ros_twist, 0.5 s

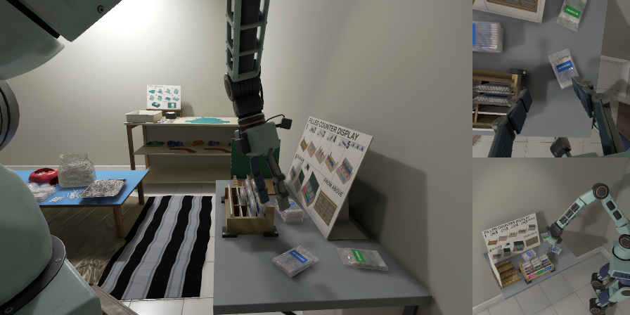R 521 -33 142, 9 -31 -95, -42 -87 24, 72. Base. Camera 43 -283 400, 76 58 -28, 61 -79 3

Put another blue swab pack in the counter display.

twist: {linear: {x: 0.030, y: -0.146, z: -0.138}, angular: {x: 0.67, y: 0.64, z: 0.24}}
gripper: {position: 0.072}
cmd_vel: {linear: {x: 0.000, y: 0.000}, angular: {z: 0.000}}
